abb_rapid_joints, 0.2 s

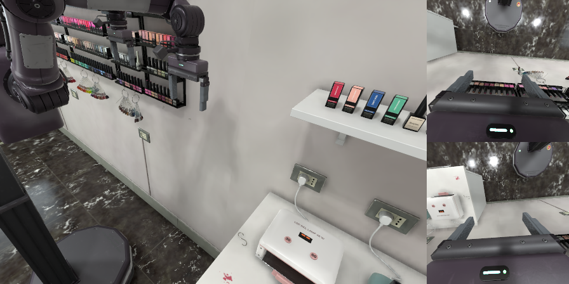R joints 6 145 -12 93 -83 54 87, 347 -519 460, 0 0 -100, 0 100 0, 110. L joints 150 -4 -119 78 -77 65 163, 443 -41 478, 0 0 -100, 0 100 0, 110. Torso joints 834. Camera -88 -946 709, 68 50 -54, 62 -78 6
T_ROB_R: MoveAbsJ [5.6,144.7,-12.4,92.8,-83.4,54.1,86.9], vmax, fine, tool0;
T_ROB_R: g_MoveTo 110.0;
T_ROB_L: MoveAbsJ [150.2,-3.6,-118.5,77.8,-76.5,64.8,163.2], vmax, fine, tool0;
T_ROB_L: g_MoveTo 110.0;
Set_torso [833.9];

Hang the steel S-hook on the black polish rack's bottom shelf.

T_ROB_R: MoveAbsJ [5.1,145.6,-12.5,91.8,-84.0,55.1,85.7], vmax, fine, tool0;
T_ROB_L: MoveAbsJ [151.0,-4.4,-119.6,76.7,-76.9,66.3,161.9], vmax, fine, tool0;
Set_torso [809.0];
